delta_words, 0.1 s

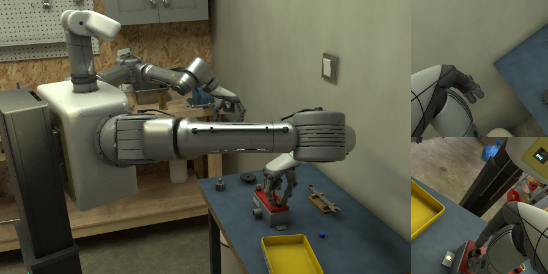R 191 607 1010, 0 100 -1, -99 0 -16, 9, tips 16 33 134, 17 68 135, 7 48 73, -11 44 64. L 69 510 1415, 0 100 0, -96 0 -26, 67, tips 12 -9 134, 26 -92 136, 6 -93 136, -11 -44 71. Base. Camera 692, -1 37 93, 100 4 0

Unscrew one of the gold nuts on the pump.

R right 0 cw 30 open 1t500501500i500500501m500499505r500500505 L right 0 tipaway 0 close 1t500500500i500500500m500500500r500500500 B500500500
